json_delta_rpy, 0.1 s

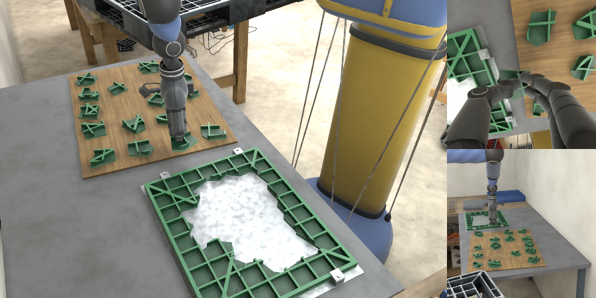R 682 -237 89, -1 0 -100, -61 -79 0, 2, tips 0 -13 176, 15 6 177, -15 16 178. Base. Camera 1216 430 754, -55 -52 -65, -68 73 0

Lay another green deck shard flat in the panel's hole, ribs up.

{"arm": {"position": {"x": 2.0, "y": 8.3, "z": -0.1}, "rotation": {"roll": 0.2, "pitch": -0.1, "yaw": -8.7}, "grip": 0.00}}
